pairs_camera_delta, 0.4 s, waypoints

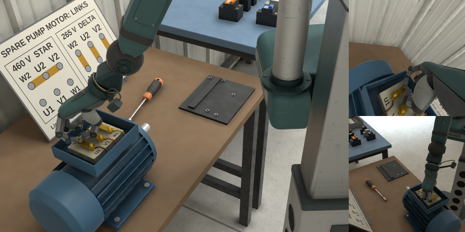R -212 57 991, 0 83 55, -100 -5 8, 0, tips 10 38 106, 25 54 108, 7 44 71. Base. Camera 868, -6 -77 -64

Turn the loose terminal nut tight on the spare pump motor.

position x=+0 y=+1 z=+0 thumb thumb_x=+8 thumb_y=+3 thumb_z=-3 index index_x=-4 index_y=-3 index_z=-3 middle middle_x=+0 middle_y=+0 middle_z=-1 | base forward=+0 left=+0 turn_left=+0.0
